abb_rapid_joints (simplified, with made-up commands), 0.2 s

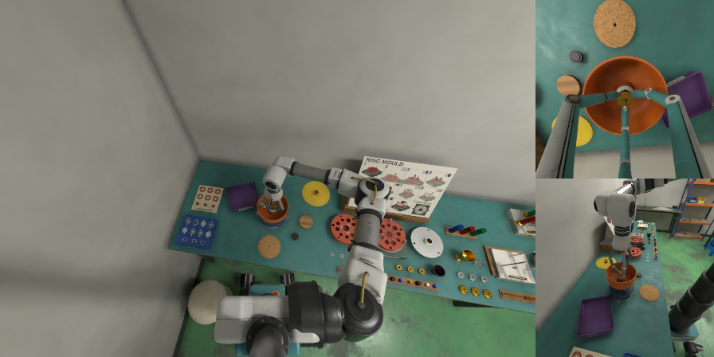R joints 77 29 -97 92 -102 78 -159, 479 -32 148, 0 0 -100, 72 70 0, 26, tips 0 -19 199, 18 9 200, -16 11 199. Torso joints 488. Base. Camera 44 -7 1226, 48 0 -88, -1 -100 0
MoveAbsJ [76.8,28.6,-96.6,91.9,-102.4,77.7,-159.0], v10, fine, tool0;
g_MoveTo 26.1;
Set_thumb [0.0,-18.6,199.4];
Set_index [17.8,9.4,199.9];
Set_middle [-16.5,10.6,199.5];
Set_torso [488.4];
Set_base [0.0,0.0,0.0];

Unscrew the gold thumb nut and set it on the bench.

MoveAbsJ [75.5,28.4,-94.7,91.6,-103.5,79.3,-131.4], v40, fine, tool0;
g_MoveTo 28.5;
Set_thumb [0.0,-20.6,198.8];
Set_index [17.9,9.6,199.3];
Set_middle [-17.4,10.5,198.9];
Set_base [-0.1,-0.1,0.0];
